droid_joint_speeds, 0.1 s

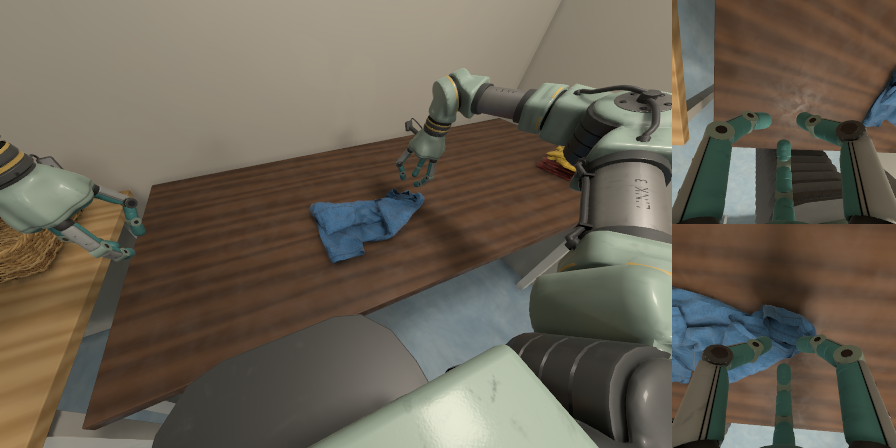R joints 117 59 -121 77 -102 91 -76, 553 -462 905, 15 5 -99, -44 -89 -12, 33, tips 0 -25 147, 21 13 146, -21 12 147. L joints 119 50 -102 107 -97 99 -19, 469 214 990, 7 -21 -98, 70 -69 20, 34, tips 0 25 147, 21 -13 147, -21 -13 147. Torso joints 248. Base. Head -22 45. Camera 101 -31 1286, 65 -26 -71, -37 -93 0

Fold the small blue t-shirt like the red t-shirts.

[-0.01, -0.12, 0.02, -0.09, 0.13, 0.10, -0.65, 0.76, 0.000, 0.000, 0.000, 0.000, 0.000, 0.000, 0.000, 0.000, 0.000, 0.00, 0.00, 0.00, 0.00, 0.00, 0.00, 0.00, 0.76, 0.000, 0.000, 0.000, 0.000, 0.000, 0.000, 0.000, 0.000, 0.000, 0.000, 0.000, 0.000, 0.00, 0.00, 0.00]
